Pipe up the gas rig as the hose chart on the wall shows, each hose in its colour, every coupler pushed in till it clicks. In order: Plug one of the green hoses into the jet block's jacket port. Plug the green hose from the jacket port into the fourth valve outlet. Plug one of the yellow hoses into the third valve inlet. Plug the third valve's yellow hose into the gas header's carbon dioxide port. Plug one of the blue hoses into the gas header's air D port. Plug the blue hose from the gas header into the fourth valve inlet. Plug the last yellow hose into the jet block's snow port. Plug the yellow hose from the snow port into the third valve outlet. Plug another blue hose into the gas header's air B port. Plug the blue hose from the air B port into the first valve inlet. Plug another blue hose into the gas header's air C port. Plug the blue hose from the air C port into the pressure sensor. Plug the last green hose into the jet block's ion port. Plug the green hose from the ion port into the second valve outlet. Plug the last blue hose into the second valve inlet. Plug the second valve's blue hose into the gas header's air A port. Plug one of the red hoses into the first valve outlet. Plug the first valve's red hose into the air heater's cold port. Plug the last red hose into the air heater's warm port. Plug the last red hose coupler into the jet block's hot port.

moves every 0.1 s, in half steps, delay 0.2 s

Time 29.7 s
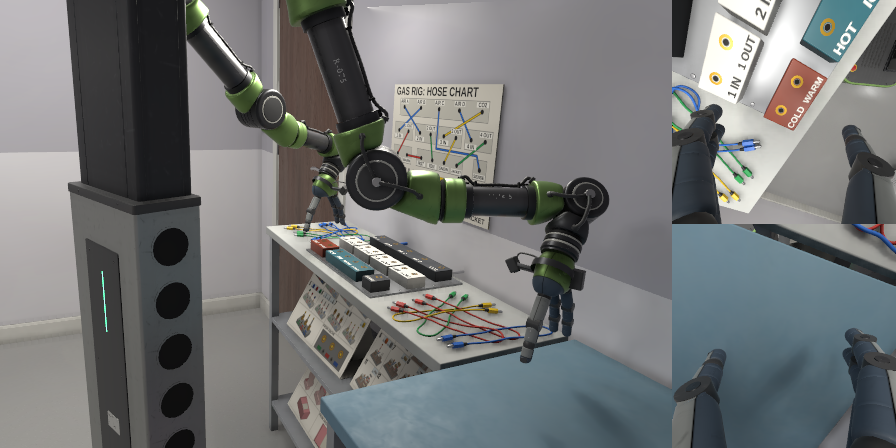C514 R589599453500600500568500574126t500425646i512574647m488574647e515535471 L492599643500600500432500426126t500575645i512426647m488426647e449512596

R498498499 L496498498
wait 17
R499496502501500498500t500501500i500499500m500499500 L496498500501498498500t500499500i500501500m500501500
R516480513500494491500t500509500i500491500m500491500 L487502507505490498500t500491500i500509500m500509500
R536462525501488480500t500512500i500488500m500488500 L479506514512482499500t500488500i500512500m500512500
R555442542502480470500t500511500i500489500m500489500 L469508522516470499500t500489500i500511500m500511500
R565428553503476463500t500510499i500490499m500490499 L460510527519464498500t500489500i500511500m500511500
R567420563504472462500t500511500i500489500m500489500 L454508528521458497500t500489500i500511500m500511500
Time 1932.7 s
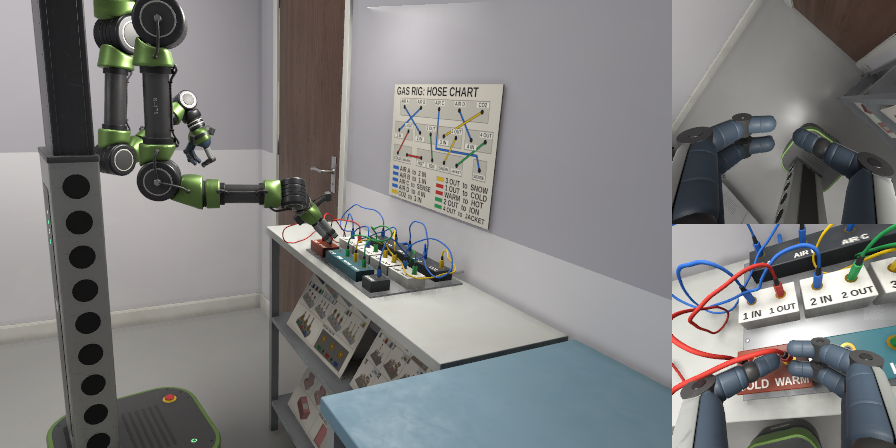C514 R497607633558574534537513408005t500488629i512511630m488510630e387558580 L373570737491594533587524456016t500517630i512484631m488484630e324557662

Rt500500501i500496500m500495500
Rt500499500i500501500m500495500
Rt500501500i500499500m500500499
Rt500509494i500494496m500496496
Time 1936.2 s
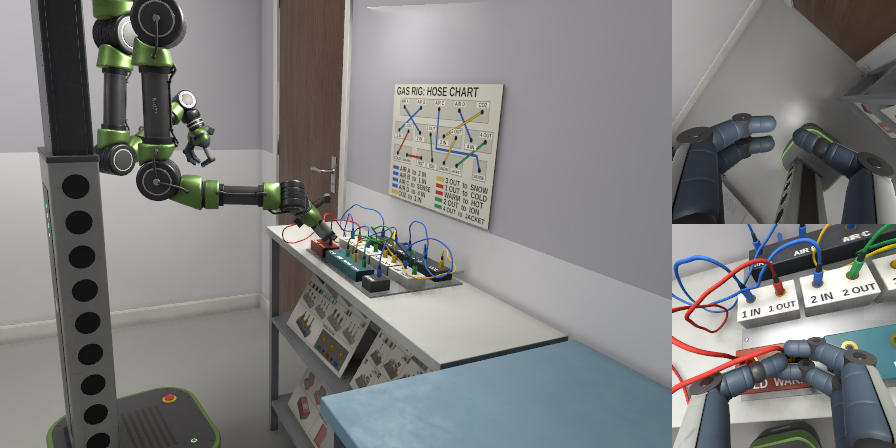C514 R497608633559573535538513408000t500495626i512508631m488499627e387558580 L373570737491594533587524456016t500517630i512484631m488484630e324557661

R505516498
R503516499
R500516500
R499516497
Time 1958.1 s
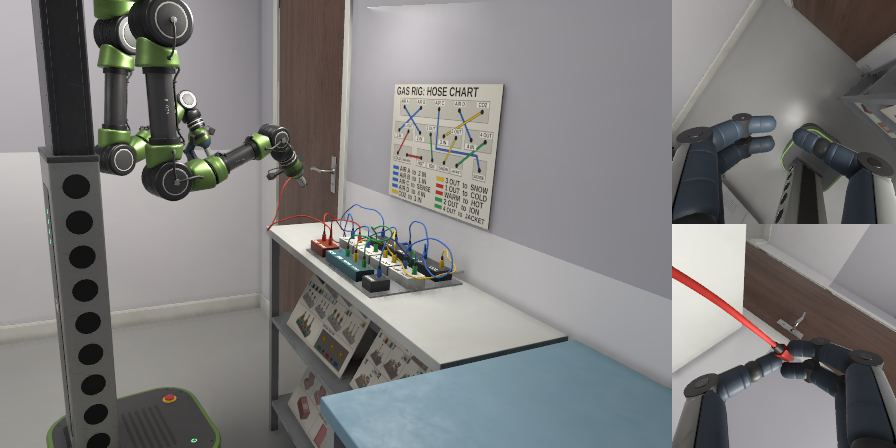C514 R467566682508533594447422532001t500490629i512512631m488503628e392558581 L373570737491594533587524456016t500517630i512484631m488484630e324557661

R513474466532546539500
R510474467530546538500
R510476467529546540500
R510476467531546540500
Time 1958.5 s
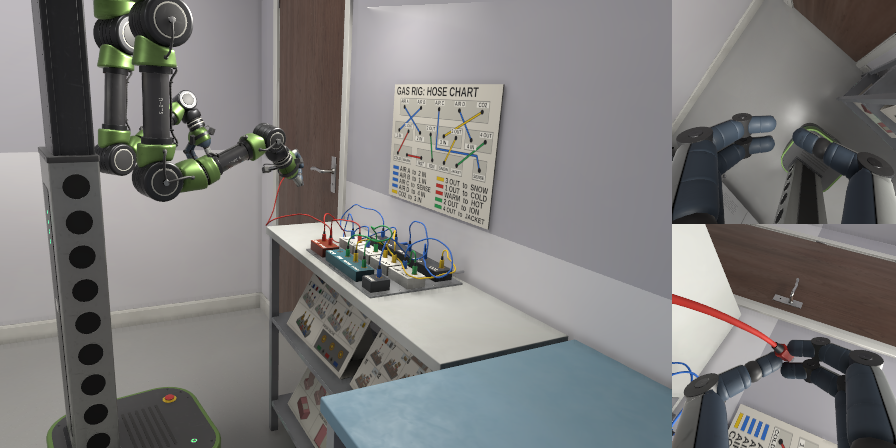C514 R470561677528520594474407528001t500490629i512512631m488503628e387557577 L373570737491594533587524456016t500517630i512484631m488484630e324557661

R511480465531546540500
R511482465532546539500
R511484465532546539500
R511484465532546539500
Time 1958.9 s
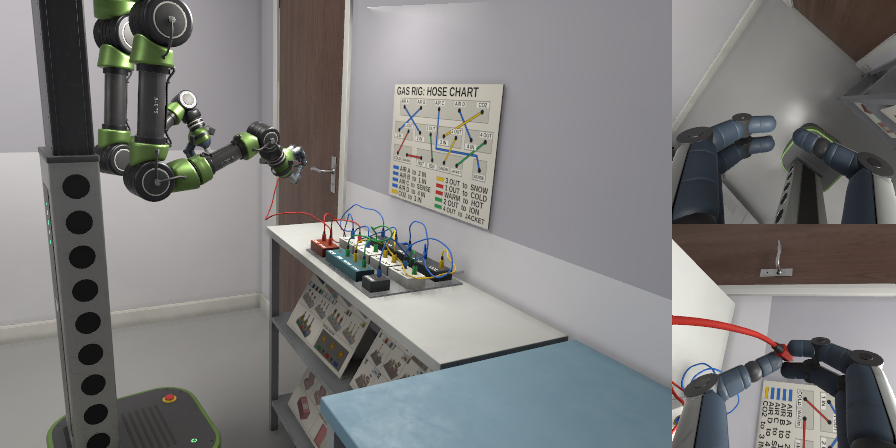C514 R473558671548513587502401514001t500490629i512512631m488503628e383557573 L373570737491594533587524456016t500517630i512484631m488484630e324557662

R512488463531544540500
R512490463531544540500
R513494462533544541500
R512500459534544540500
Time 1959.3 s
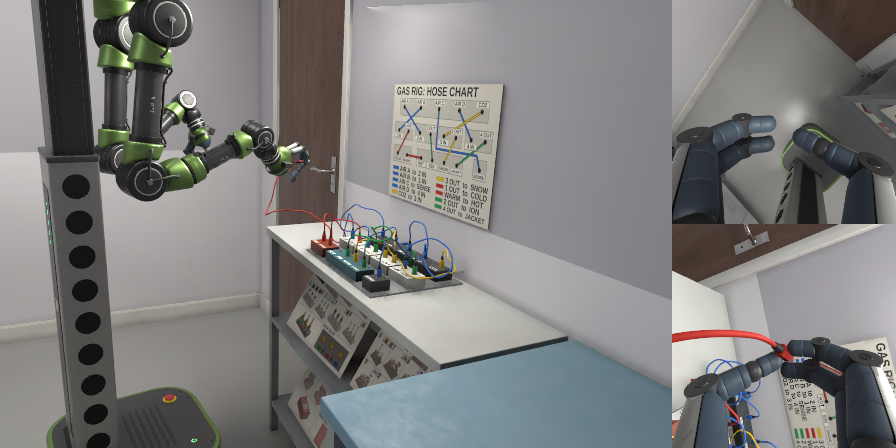C514 R475555665566512574525403493001t500490629i512512631m488503628e379556570 L373570737491594533587524456016t500517630i512484631m488484630e324557662

R514502455534544540500
R515506454534544540500
R516510452534544540500
R516514452534542540500
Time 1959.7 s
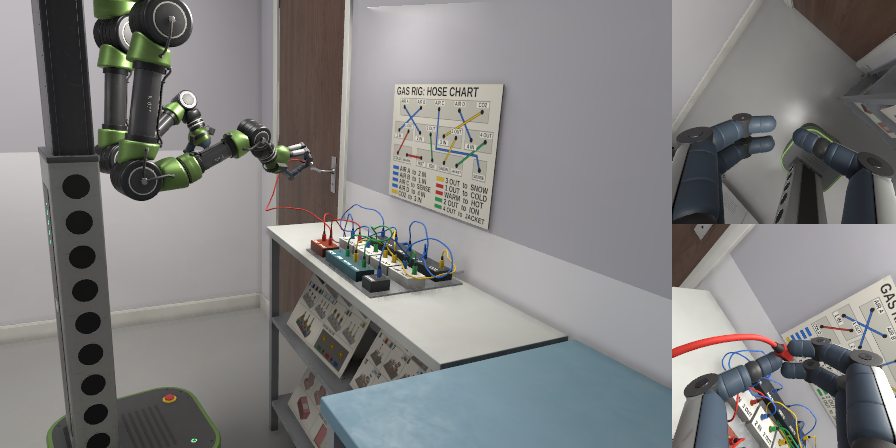C514 R478555658580517558541415468001t500490629i512512631m488503628e377556569 L373570737491594533587524456016t500517630i512484631m488484630e324557662

R516520447535542541500
R517524444535542541500
R517532439535542541500
R519538436535542541500
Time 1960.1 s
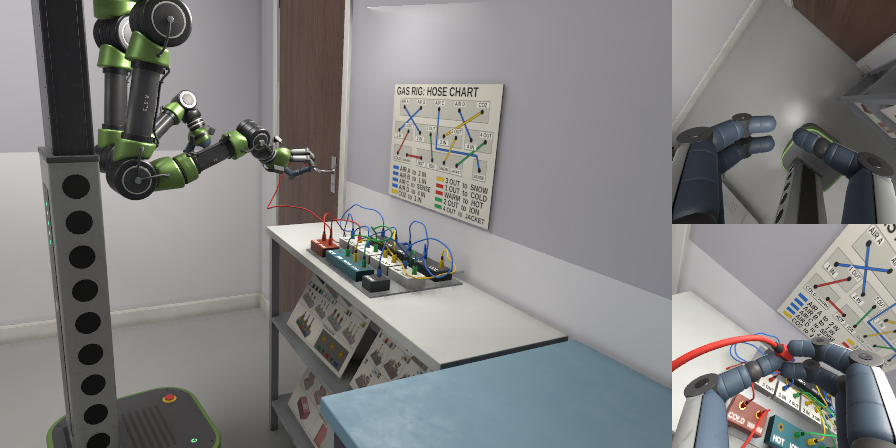C514 R481558650587526542548434442001t500490629i512512631m488503628e374555568 L373570737491594533587524456016t500517630i512484631m488484630e324557662

R519548431535540541500
R520554429537538541500
R521560428534536544500
R523562429531534549500
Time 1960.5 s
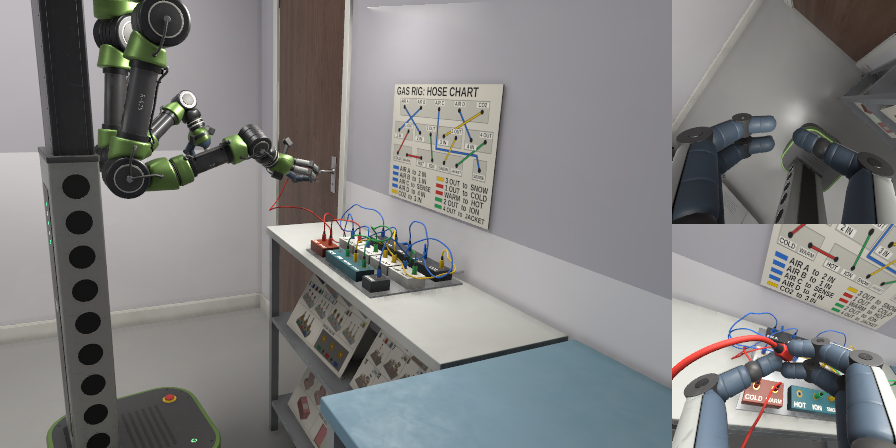C514 R485566638587542527543463418001t500490629i512512631m488503628e369554569 L373570736491594533587524456016t500517630i512484631m488484630e324557662

R525566430529530553500
R524568431530524556500
R526574432532522552500
R525582434535524545500
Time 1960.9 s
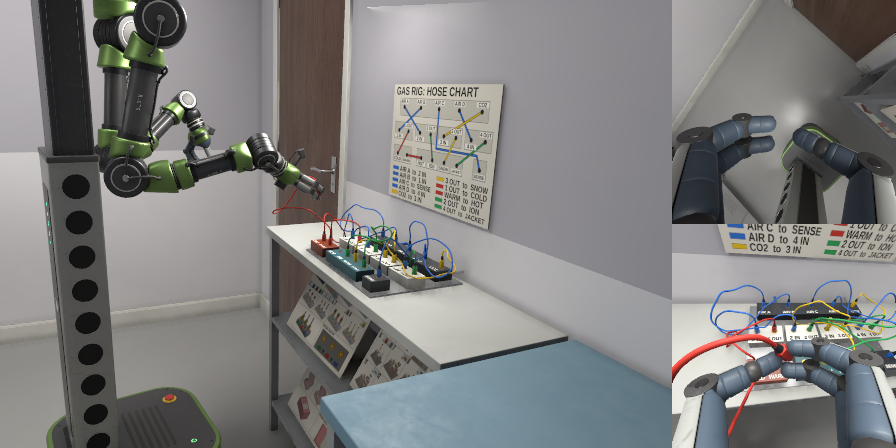C514 R488576628578559521535487407001t500490629i512512631m488503628e369555573 L373570736491594533587524456016t500517630i512484631m488484630e324557662

R526592441540532532500
R524596449538538517500
R518586464531538505500
R511570479521534499500i500492495
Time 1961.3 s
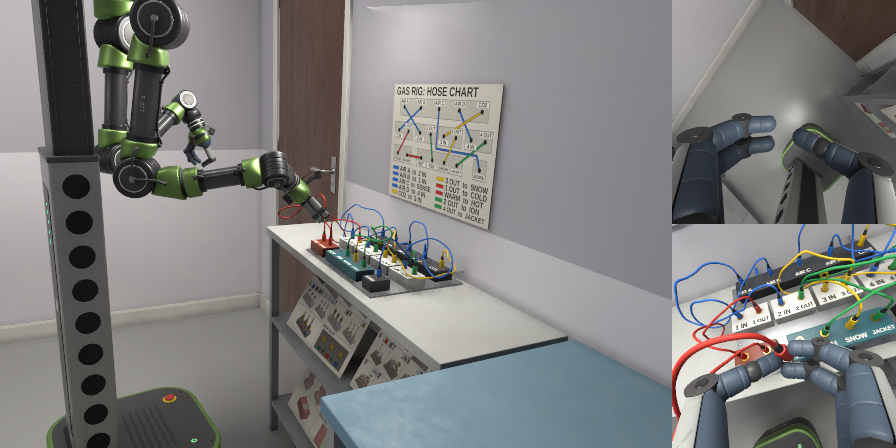C514 R493592617565571525519517403001t500490629i512512631m488503628e374556580 L373570736491594533587524456016t500517630i512484631m488484630e324557662

R505544489511522497500t500505498i500491495m500499500
R500522496505512498500t500506497i500490494m500498499
Rt500505498i500491495m500499500
R498502499t500503499i500492495m500501500
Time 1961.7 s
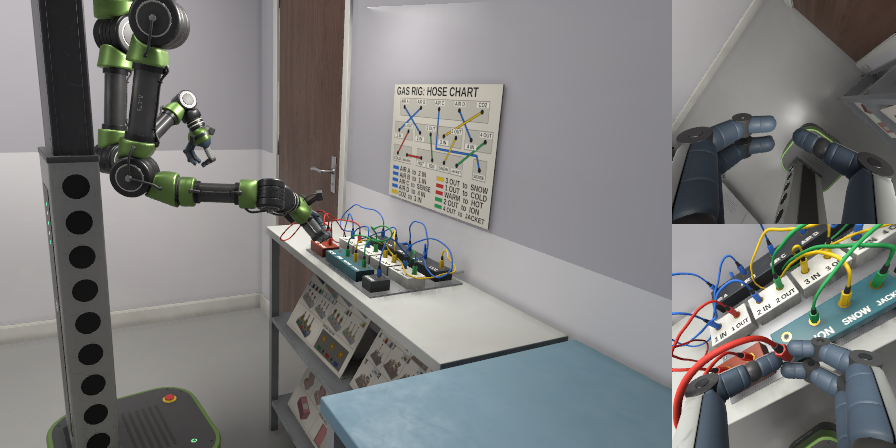C514 R495601614569569522505526403000t500490629i512512631m488503628e372556580 L373570736491594533587524456016t500517630i512484631m488484630e324557662

R498500499
hold
hold
hold
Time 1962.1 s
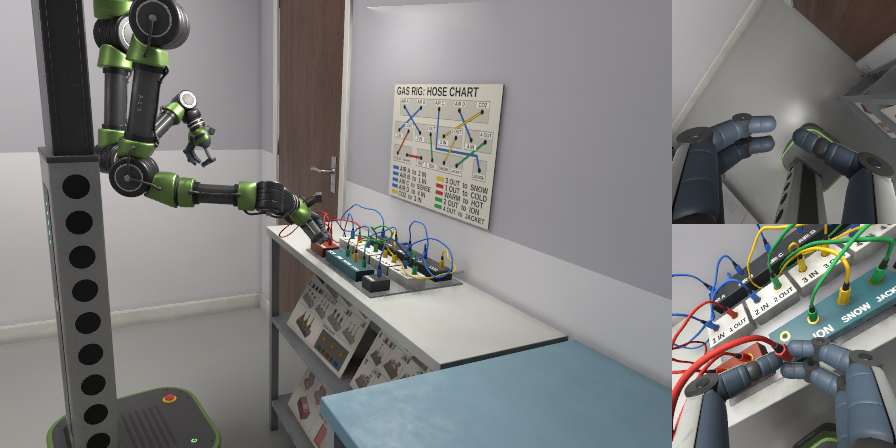C514 R495602614569569522504526404001t500490629i512512631m488503628e372555580 L373570736491594533587524456016t500517630i512484631m488484630e324557662

hold
R510502503
R521506506501502498500
R531510509
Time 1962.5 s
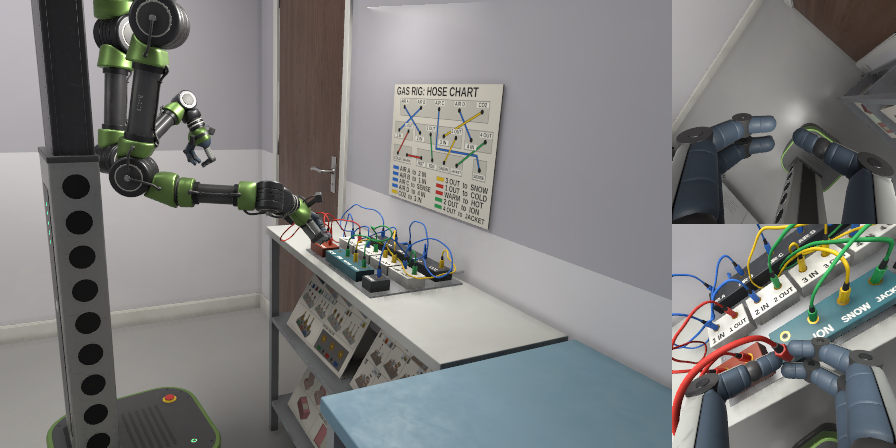C514 R495602614569569522504526404001t500490629i512512631m488504628e372555580 L373570736491594533587524456016t500517630i512484631m488484630e324557662

R535512511504504497500
R535512511505504498500
R531516509506504496500
R525516508505504496500t500505497i500494498
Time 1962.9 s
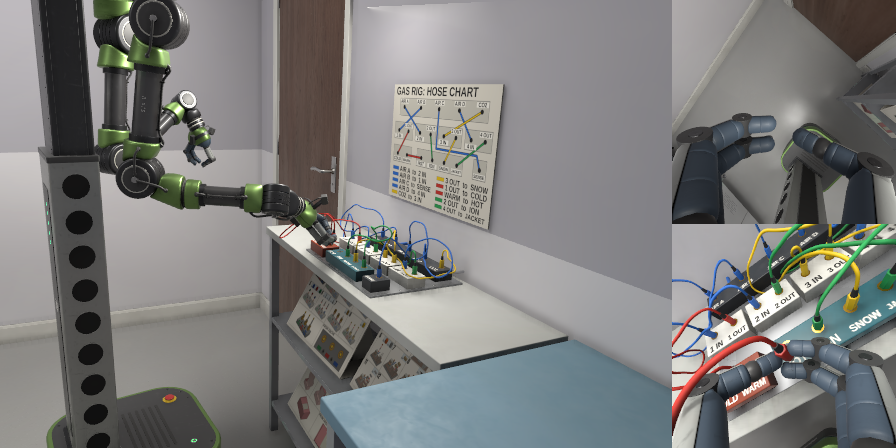C514 R500604615570568521503527404001t500490629i512512631m488504628e376556580 L373570736491594533587524456016t500517630i512484631m488484630e324557662

R517518506504504497500
R511514505504504497500
R504512505
R501510503
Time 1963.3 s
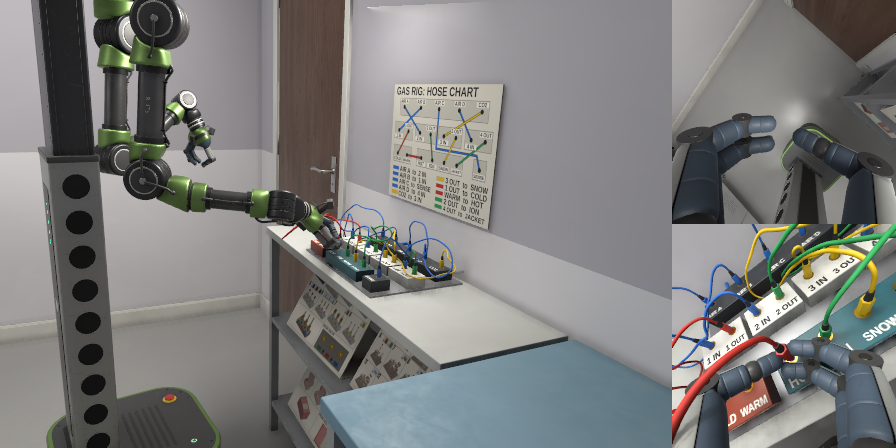C514 R504607617572566521501530405000t500491629i512512632m488504628e380557580 L373570736491594533587524456016t500517630i512484631m488484630e324557662

R499510502500500500500
R497508501498500504500
R496508500496500507500
R494506499496500512500
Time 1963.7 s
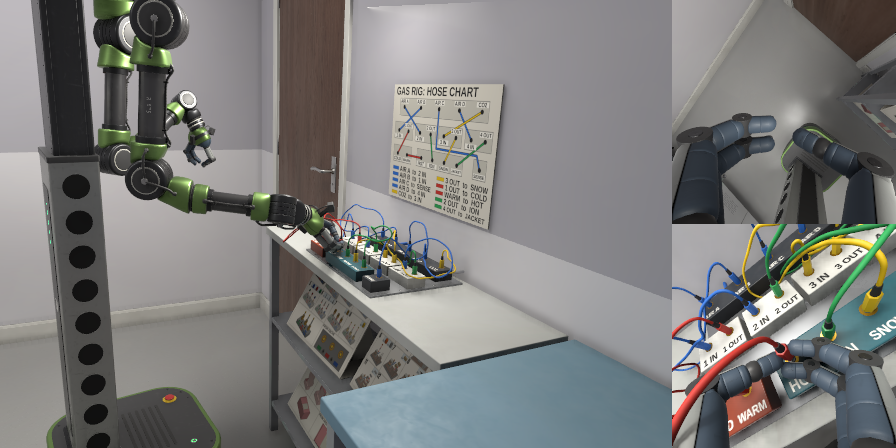C514 R505609618572566521500530405000t500491629i512512632m488504628e381557580 L373570736491594533587524456016t500517630i512484631m488484630e324557662

R495504497495500513500
R496502498496500512500
hold
hold
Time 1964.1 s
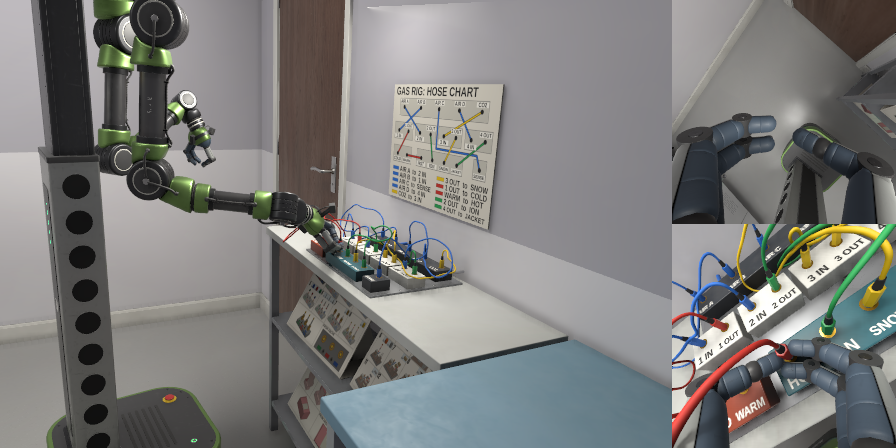C514 R504610618568571520498528404000t500491629i512512632m488504628e382557580 L373570737491594533587524456016t500517630i512484631m488484630e324557662

hold
hold
hold
hold
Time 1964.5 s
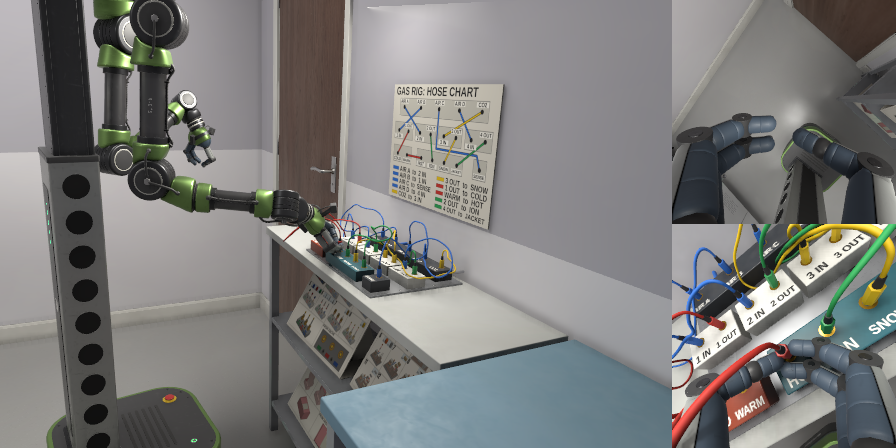C514 R504610618567572519498527404000t500491628i512512632m488504628e383557580 L373570736491594533587524456016t500517630i512484631m488484630e324557662

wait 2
R496498498496500507500
R496498498494500517500
R498498499491500522500
R499498497492500525500
R499500497
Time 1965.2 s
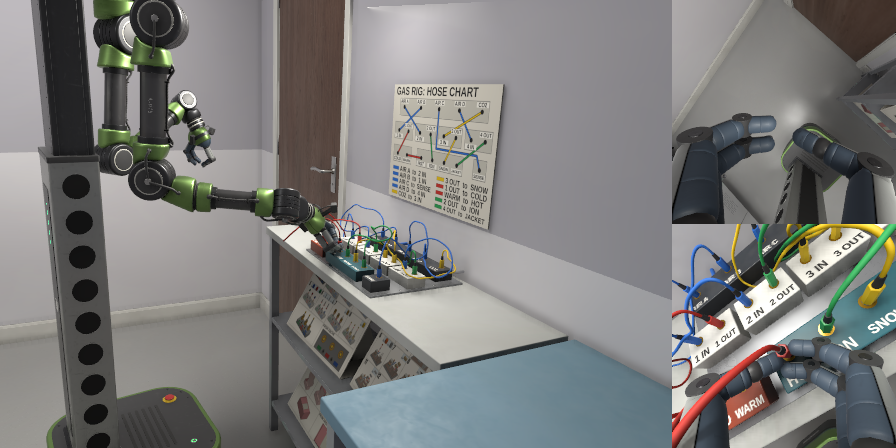C514 R504610617564575518497526403000t500491628i512513632m488504628e383557580 L373570736491594533587524456016t500517630i512484631m488484630e324557662

R499502497497500510500
R496502498
R494502499i500493496m500499500
R496502500t500505497i500492496
